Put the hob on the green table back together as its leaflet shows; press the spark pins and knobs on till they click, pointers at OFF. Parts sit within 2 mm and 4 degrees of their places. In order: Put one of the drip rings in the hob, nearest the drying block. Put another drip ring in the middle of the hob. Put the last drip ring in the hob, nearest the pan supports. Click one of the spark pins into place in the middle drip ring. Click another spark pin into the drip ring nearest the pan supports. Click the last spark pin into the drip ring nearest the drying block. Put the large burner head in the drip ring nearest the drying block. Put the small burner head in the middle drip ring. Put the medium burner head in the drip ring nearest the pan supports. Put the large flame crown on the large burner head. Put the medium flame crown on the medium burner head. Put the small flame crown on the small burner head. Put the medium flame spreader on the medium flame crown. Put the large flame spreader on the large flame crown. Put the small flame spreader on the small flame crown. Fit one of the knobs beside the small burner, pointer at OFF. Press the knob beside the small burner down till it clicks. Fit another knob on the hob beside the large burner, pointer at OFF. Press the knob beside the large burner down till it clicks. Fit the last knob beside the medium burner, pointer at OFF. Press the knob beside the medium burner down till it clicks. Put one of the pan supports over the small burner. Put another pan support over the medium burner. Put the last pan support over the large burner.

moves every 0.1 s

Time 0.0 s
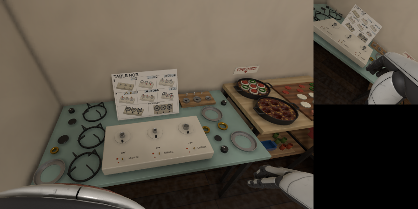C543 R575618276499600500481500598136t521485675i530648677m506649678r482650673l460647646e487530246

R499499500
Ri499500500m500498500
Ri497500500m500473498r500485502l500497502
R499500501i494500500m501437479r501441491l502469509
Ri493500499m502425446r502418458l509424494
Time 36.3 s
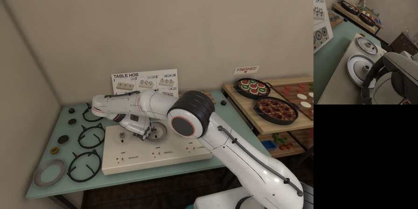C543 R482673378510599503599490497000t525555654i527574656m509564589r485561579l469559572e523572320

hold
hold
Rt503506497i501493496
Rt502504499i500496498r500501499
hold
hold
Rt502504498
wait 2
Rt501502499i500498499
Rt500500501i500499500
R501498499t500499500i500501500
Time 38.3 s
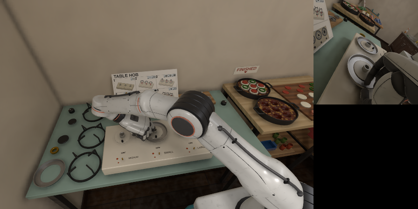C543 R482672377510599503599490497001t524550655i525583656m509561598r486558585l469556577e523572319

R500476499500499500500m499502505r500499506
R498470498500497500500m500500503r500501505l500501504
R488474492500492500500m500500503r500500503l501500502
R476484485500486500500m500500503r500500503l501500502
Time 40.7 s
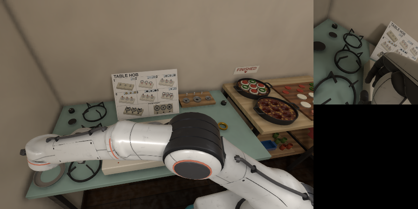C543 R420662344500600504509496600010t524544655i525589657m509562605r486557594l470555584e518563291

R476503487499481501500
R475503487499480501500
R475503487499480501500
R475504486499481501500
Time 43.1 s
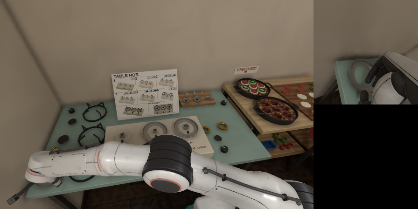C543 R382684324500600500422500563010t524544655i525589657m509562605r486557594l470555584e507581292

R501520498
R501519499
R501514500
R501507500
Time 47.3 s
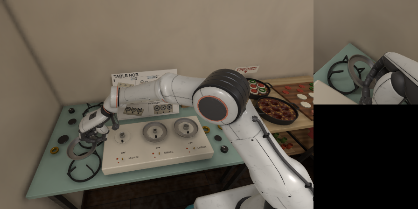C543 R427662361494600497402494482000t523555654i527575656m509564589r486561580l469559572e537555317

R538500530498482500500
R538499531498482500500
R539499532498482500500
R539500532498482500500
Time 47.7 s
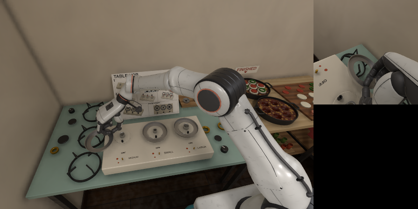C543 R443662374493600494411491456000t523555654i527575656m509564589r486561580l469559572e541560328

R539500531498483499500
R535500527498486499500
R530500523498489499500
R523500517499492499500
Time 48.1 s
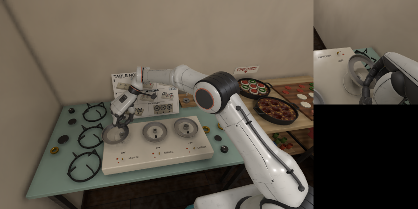C543 R457662386493599491422489438000t523555654i527575656m509564589r486561580l469559572e543569338

R517500512499495499500
R510500506
R504500502500499498500
R501499499
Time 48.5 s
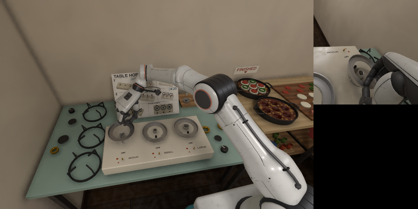C543 R462662390495599491425490434000t523555654i527575656m509564589r486561580l469559572e544572341

hold
hold
R502503499500500501500
R502509498
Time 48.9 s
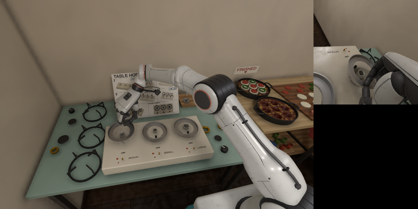C543 R462663390495599491425490434000t523555654i527575656m509564589r486561580l469559572e544572341

R502513498501500501500
R501513499
R501510499501500501500
R501508499
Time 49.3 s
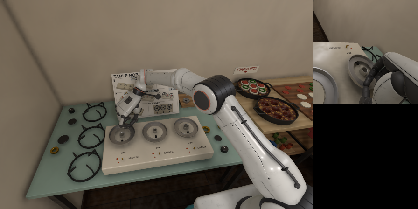C543 R462669390494600492426490434000t523555654i527575656m509564589r486561580l469559572e544573341

R501506499
R501506499
R502506499t504510496
R502505499
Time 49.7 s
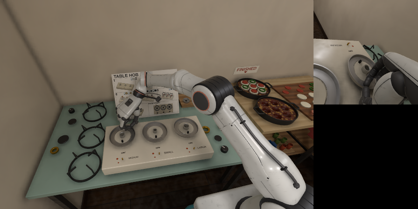C543 R462672389494599492425490434000t524555654i527575656m509564589r486561580l469559572e543574342

R501503500
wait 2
Rt503509496i502492496
R501499499t501504498i501497498
Rt500499500i500501500
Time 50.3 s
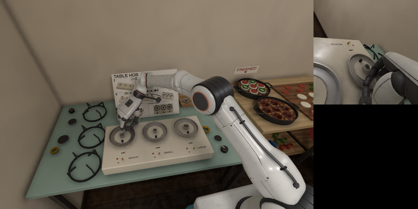C543 R462673389494599492425490434000t524555654i527575656m509564589r486561580l469559572e543574342

hold
Rt500498500i499502500
Rt500498500i499502500
Rt500496500i499504500
hold
Rt500499500
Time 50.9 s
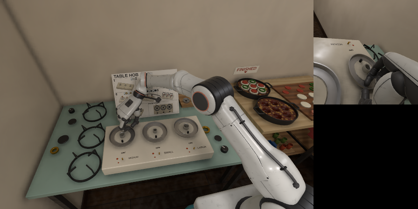C543 R462673389494599492425490434001t524550654i526580656m509564589r486561580l469559572e543574342

R502494499t500501500
R502487499r501500500l499500500
R501479500501500500500i500502500m500498507r500500504l500497503
R502475500501500499500m500499508r500497508l501497508
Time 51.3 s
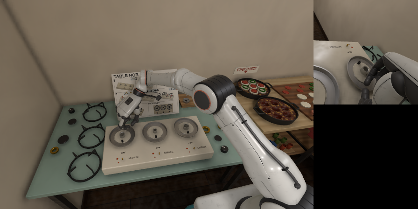C543 R462668390494600493425490434000t524551654i526581656m509563591r486561581l468558573e544572341

R507473503502500498500m500500508r499498505l501499505
R514474509504500497500t501499500m500500504r500496506l501500503
R519482513504500497500m500500503r500498506l501500502
R521491514503500497500m499500503r500499506
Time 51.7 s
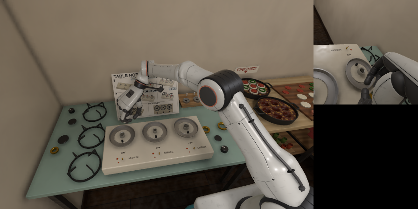C543 R467658393497600498425496434001t525550654i526583656m509562599r486557590l469556579e547567339

R518497512502500497500i500500501m499500503r500500503l500500502
R513498509502500498500m500500503r500500502l500500502
R508499505m500500503l500500502
R504499501m500500503l501500503
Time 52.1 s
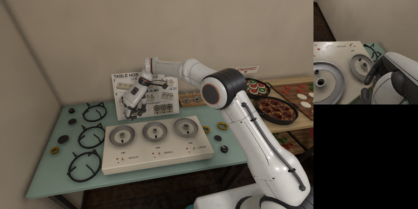C543 R473658398500600500425500434001t525550654i526583657m509562603r486557594l469556582e549566340

Rm500500503
hold
Rm500500501
Rt500497504i499505505
Rt499483516i496522517
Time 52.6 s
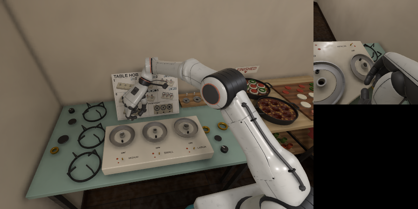C543 R473658398500600500425500434003t525549655i526584659m509562605r486557594l470556584e549566340

Rt499463522i495546520
Rt500447516i497552511
Rt499456504i500533502
Rt498476497i501517497
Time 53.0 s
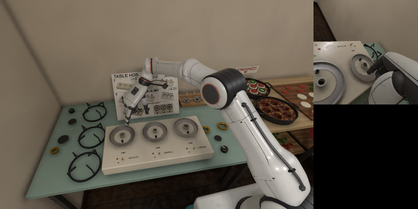C543 R473658398500600500425500434087t524494678i521643678m509562605r486557594l470556584e549566340

Rt498490497
hold
hold
hold
R501494499t500509502i500497501
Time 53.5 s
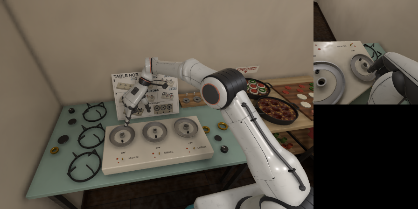C543 R473658398500600500425500434098t522485675i521645677m509562605r486557594l470556584e549566340

R502488499t500514502i500492501
R508484500500501501500t500517501i500489500
R515486501501503501500t499512500i500489500
R524489504502504501500t499511500i500490500
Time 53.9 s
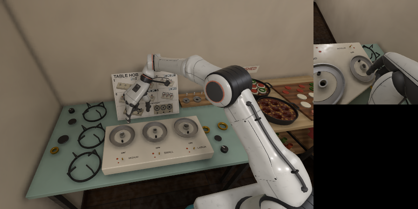C543 R476653398499600501424500435073t522503677i522633678m509562605r486557594l470556584e551562338

R530492506502504502500t500512500i500488500
R536495509502505502500t500512500i500490500
R540497511502506502500t500510500i500490500
R541498513503507502500t500509500i500489500
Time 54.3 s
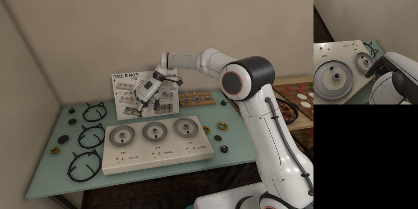C543 R490651403496600505419500441051t521517677i522619678m509562605r486557594l470556584e560554335

R540498515503508502500t500509500i500489500
R539499516503508502500t500509500i500488500
R539500517504507501500t500509500i500488500
R538500519504507501500t500509500i500487500
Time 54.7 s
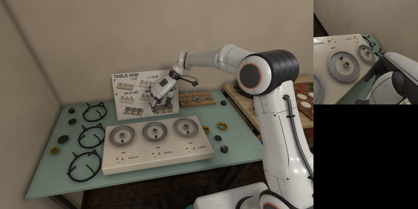C543 R507651410494599510413500451032t521529677i522603678m509562605r486557594l470556584e569549333

R537499520504508502500t500510500i500487500
R537501520504509502500t500511500i500488500
R537501520505509501500t500511500i500493500
R536501521505508501500t500503499i500495499r500500499
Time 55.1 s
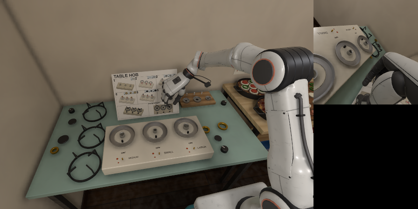C543 R523651420492598517407499463012t521542677i522588679m509562605r486557594l470556584e577547333

R535501522505508501500t500508498i501490497m500500497r500501497l500500498
R534502523505509501500t500500499i500499500m499500500r500501500l500499500
R534502523505509501500t501506499i501495499m500500499r500500499l500500499
R533502524506509501500t501511497i502491497m500500496r500500496l501501497
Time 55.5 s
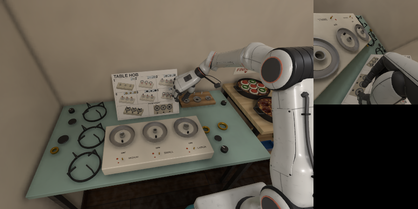C543 R538652430493597524403499475005t522547675i523583677m509562604r486557593l469555584e583547334

R532502525506509500500t501515496i502486495l501501496
R532502525506509500500t499495502i498509502m500500503r500500503l500500502
R531502526506509500500m500500503r500500503l500499504
R530503526505509500500m500500503r500500503l500500503
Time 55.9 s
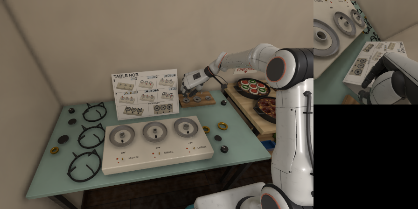C543 R552653443496594532401500489003t521549676i522584677m509562604r486557592l470556584e588549336

R529504527505509500500m500500501r500500501l501500501
R529504527506509500500
R529504528506508500500t500499500
R527504529506508500500
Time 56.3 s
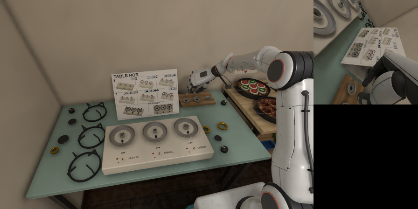C543 R565656455500592539400499502007t521546676i522587678m509562605r486557593l470556584e593553340

R526505530506508499500
R526506530506508499500
R525508530505508499500
R524509530505508499500
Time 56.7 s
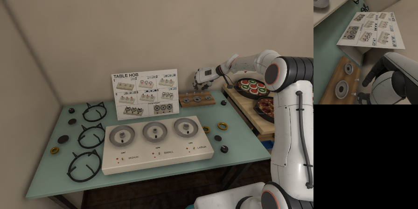C543 R577659469506589544401500514007t521546676i522587678m509562605r486557593l470556584e596560345

R521511530505507499500
R518512527505506499500
R514514523505505499500
R510515517504504499500
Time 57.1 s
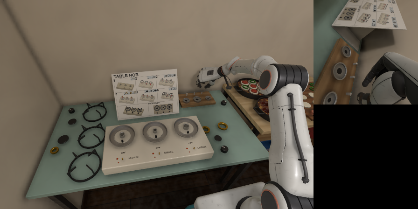C543 R586665481511587548403500523007t521546676i522587678m509562605r486557593l470556585e599568352

R506515512503503499500
R502513507503502499500
R500511502502502500500
R499505500
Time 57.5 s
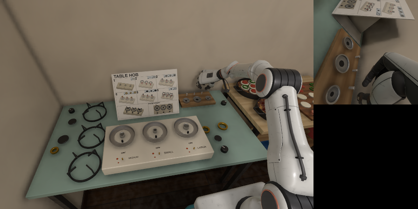C543 R588671485514586550404499527007t521546676i522587678m509562605r486557593l470556585e600573354

hold
R499499499
hold
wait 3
R499499499
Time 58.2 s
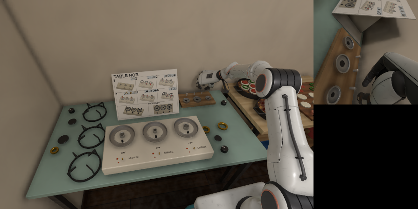C543 R588671485514585550404499527007t521546676i522587678m509562605r486557593l470556585e599573354

hold
hold
hold
R500503498
R500509497500500499500
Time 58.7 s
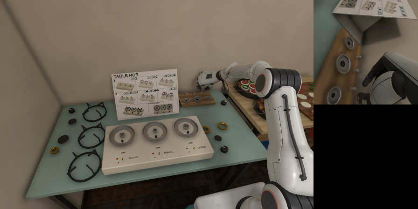C543 R587673485514585550404500527007t521546676i522587678m509562605r486557593l470556585e599573354

R499514497
R499515498
R500513499
R501509499
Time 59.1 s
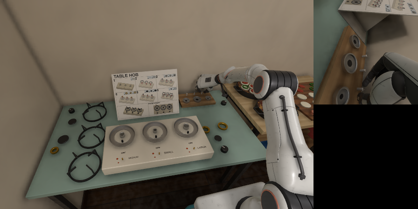C543 R587679485515585550404500527007t521546676i522587678m509562605r486557593l470556585e599575355

R500504499
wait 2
R500499499
Rt500502500i500498500
Rt500504500i500496500
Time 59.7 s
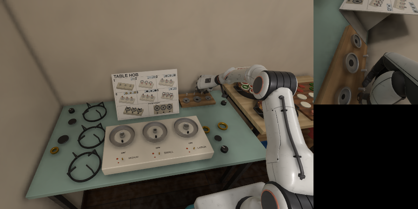C543 R587680485515585550404500527006t521547676i522586678m509562605r486557593l470556585e599576356

R500500499t500504500
Rt500504500i501496500
Rt500504500i501496500
Rt500504500i501496500
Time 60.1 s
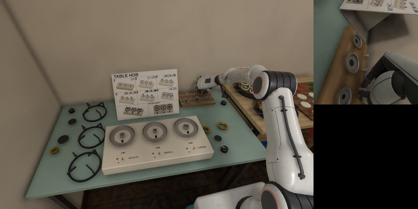C543 R587680485515585550404500527000t521552677i523581678m509562605r486557593l470556585e599576356

Rt500504500i500496500
Rt500501499i500498499
Rt501506498i501493497m500500497r500500498l500500498
Rt501510496i502489496m500499495r500500496l500500496
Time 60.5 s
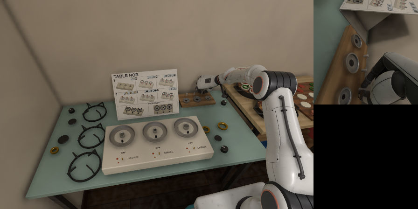C543 R587680485515585550404500527000t521553676i523579678m509562603r486557592l470556583e599576356

Rt501512496i502489496r500500496l501500496
R500497499m500500495r500500496l501501496
R500492499t501510497m500500496r500500496l501501496
R500484499m500500496r499501496
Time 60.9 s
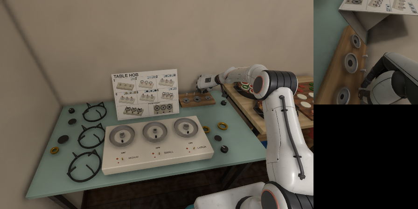C543 R587678485515585550404500527000t522554676i523579678m509562597r486557586l470557578e599575356

R500475498500503500500m500500496r499501496l500501497
R500467497500506501500
R498458494500509501500m500500496r500501496l500501497
R498452490500512500500m500500496l500501497
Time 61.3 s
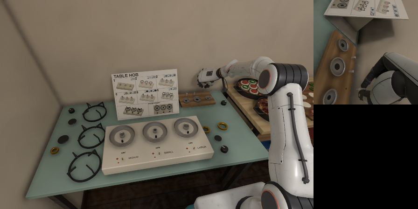C543 R587663483519585549407499537000t521554676i524579677m509562593r486558582l469558574e598567351

R494449483500515500500
R489451477500516500500m500501497r499502498
R481460473500516500500
R475469472500515500500
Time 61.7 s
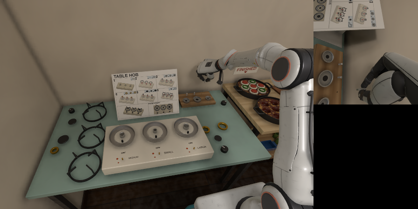C543 R582644473529585543419498558000t521554676i524579677m509563589r485560580l469559573e591549336

R475480476500513500500
R479488483500510499500
R482494487500508499500
R482495488500507500500
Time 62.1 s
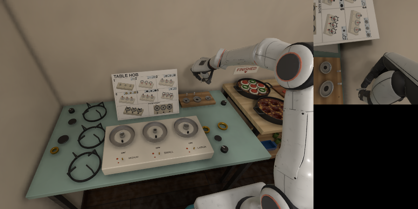C543 R573639466535585539428498569000t521554676i524579677m509563589r485560580l469559573e585542327

R482495487499507501500
R483494488499507500500
R483496489500507500500
R483497490501507500500
